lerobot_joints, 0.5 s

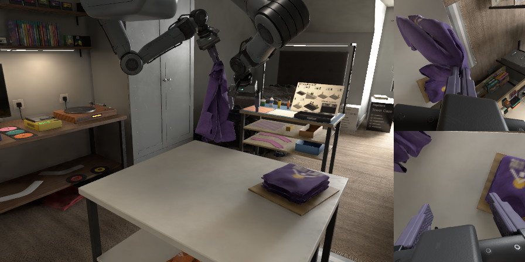R joints -25 57 -16 128 -28 -47 68, 338 -269 352, 48 15 -86, 26 -96 -2, 94. L joints 18 -3 -37 112 8 -100 89, 494 -23 528, 45 -19 -87, 74 -47 48, 5. Torso joints 786. Base. Camera -669 -774 577, 77 57 -29, 60 -80 1
{"right_j1.pos": -24.9, "right_j2.pos": 56.7, "right_j3.pos": -16.0, "right_j4.pos": 128.2, "right_j5.pos": -28.2, "right_j6.pos": -46.7, "right_j7.pos": 67.6, "right_grip.pos": 100, "left_j1.pos": 17.7, "left_j2.pos": -2.8, "left_j3.pos": -36.9, "left_j4.pos": 112.0, "left_j5.pos": 7.7, "left_j6.pos": -99.5, "left_j7.pos": 89.5, "left_grip.pos": 5, "t1.pos": 785.6, "forward.pos": 0.0, "left.pos": 0.0, "turn_left.pos": 0.0}

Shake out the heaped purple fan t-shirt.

{"right_j1.pos": -14.6, "right_j2.pos": 51.8, "right_j3.pos": -16.6, "right_j4.pos": 125.2, "right_j5.pos": -53.3, "right_j6.pos": -52.7, "right_j7.pos": 90.5, "right_grip.pos": 100, "left_j1.pos": 22.7, "left_j2.pos": -2.7, "left_j3.pos": -39.8, "left_j4.pos": 105.3, "left_j5.pos": 17.4, "left_j6.pos": -102.7, "left_j7.pos": 108.4, "left_grip.pos": 0, "t1.pos": 785.7, "forward.pos": 0.0, "left.pos": 0.0, "turn_left.pos": 0.0}
